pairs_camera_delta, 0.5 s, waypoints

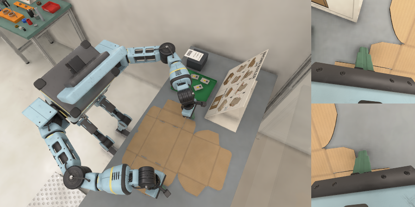R 36 428 944, 36 57 74, -42 81 -42, 0. L 224 82 1135, 33 59 74, -43 79 -44, 0. Base. Camera 1864, -7 -51 -86

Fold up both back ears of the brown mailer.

R: position x=-1 y=-13 z=+10 rotation rx=+0.3 ry=-0.1 rz=+1.4 | L: position x=-7 y=+9 z=-3 rotation rx=+0.1 ry=+0.1 rz=+0.6 grip=+1
